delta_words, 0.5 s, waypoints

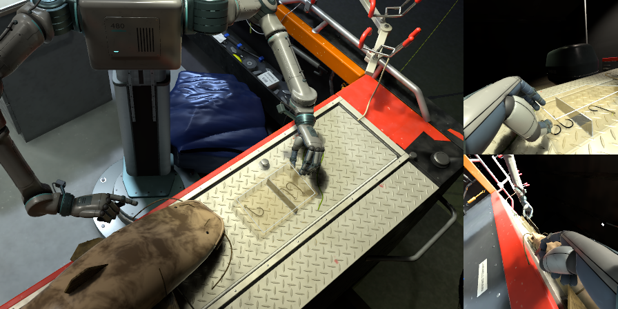R -202 1281 657, 63 77 -12, 77 -61 15, 0, tips 33 78 95, 29 111 116, 6 29 74, -8 26 69, -19 29 64. L 325 1224 820, -28 73 -62, -51 43 74, 29, tips 15 -25 122, 21 -70 123, 4 -68 122, -12 -69 120, -27 -71 108. Camera 2075, 8 82 57, 100 -10 0

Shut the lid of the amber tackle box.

R right 1 near 1 cw 1 open 1t500500500i500500500m500500501r500500500l501501502 L right 10 up 12 away 10 tipaway 1 cw 2 tipright 1 close 1t500500500i500500500m500501500r500500500l500500500
